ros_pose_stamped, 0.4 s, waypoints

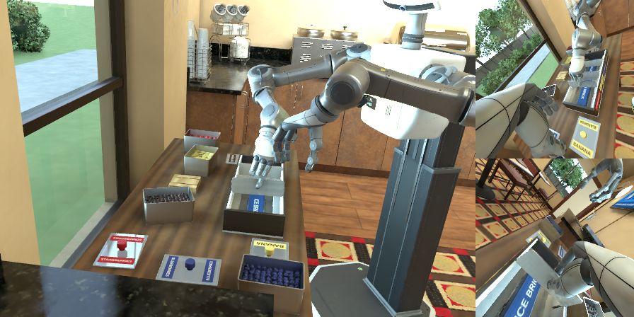R 575 93 115, 27 5 -96, 33 93 14, 0, tips 18 46 133, 18 58 135, 7 48 68, -11 47 60. L 577 363 303, 0 0 -100, -50 86 0, 57, tips 13 -14 134, 25 -87 136, 7 -87 135, -11 -88 131. Base. Camera 971 1208 660, -26 -89 -37, -97 25 7
right_pose: {position: {x: 0.5754, y: 0.0929, z: 0.1148}, orientation: {x: 0.175, y: 0.975, z: 0.048, w: 0.130}}
right_gripper: {position: 0.0000}
right_thumb: {thumb_x: 0.0178, thumb_y: 0.0455, thumb_z: 0.1335}
right_index: {index_x: 0.0182, index_y: 0.0575, index_z: 0.1349}
right_middle: {middle_x: 0.0073, middle_y: 0.0483, middle_z: 0.0676}
right_ring: {ring_x: -0.0108, ring_y: 0.0470, ring_z: 0.0603}
left_pose: {position: {x: 0.5769, y: 0.3629, z: 0.3027}, orientation: {x: 0.260, y: -0.966, z: 0.001, w: 0.002}}
left_gripper: {position: 0.0569}
left_thumb: {thumb_x: 0.0126, thumb_y: -0.0141, thumb_z: 0.1337}
left_index: {index_x: 0.0249, index_y: -0.0872, index_z: 0.1356}
left_middle: {middle_x: 0.0067, middle_y: -0.0872, middle_z: 0.1354}
left_ring: {ring_x: -0.0109, ring_y: -0.0884, ring_z: 0.1313}
base: {forward: 0.0000, left: 0.0000, turn_left: 0.000}

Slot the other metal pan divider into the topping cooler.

right_pose: {position: {x: 0.5765, y: 0.0953, z: 0.1127}, orientation: {x: 0.175, y: 0.975, z: 0.048, w: 0.130}}
right_thumb: {thumb_x: 0.0218, thumb_y: 0.0844, thumb_z: 0.1105}
right_index: {index_x: 0.0259, index_y: 0.0189, index_z: 0.1098}
right_middle: {middle_x: 0.0072, middle_y: 0.0483, middle_z: 0.0674}
right_ring: {ring_x: -0.0107, ring_y: 0.0471, ring_z: 0.0603}
left_pose: {position: {x: 0.5771, y: 0.3631, z: 0.3027}, orientation: {x: 0.260, y: -0.966, z: 0.001, w: 0.002}}
left_gripper: {position: 0.0567}
left_thumb: {thumb_x: 0.0122, thumb_y: -0.0144, thumb_z: 0.1337}
left_index: {index_x: 0.0249, index_y: -0.0868, index_z: 0.1356}
left_middle: {middle_x: 0.0067, middle_y: -0.0870, middle_z: 0.1354}
left_ring: {ring_x: -0.0109, ring_y: -0.0883, ring_z: 0.1313}
base: {forward: 0.0000, left: 0.0001, turn_left: 0.000}
